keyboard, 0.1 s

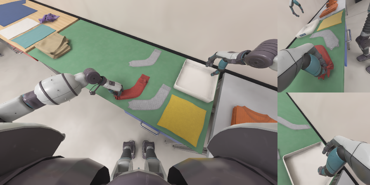R 481 487 423, 0 100 1, -1 -1 100, 55, tips 21 20 153, 30 96 155, 6 96 154. L -171 685 335, -3 100 -1, -99 -3 -11, 0, tips 20 -46 154, 29 -65 155, 6 -63 154. Base. Head 0 63. Camera 1514, 0 89 45, 100 0 0

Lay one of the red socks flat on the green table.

L> d2 r4 j2
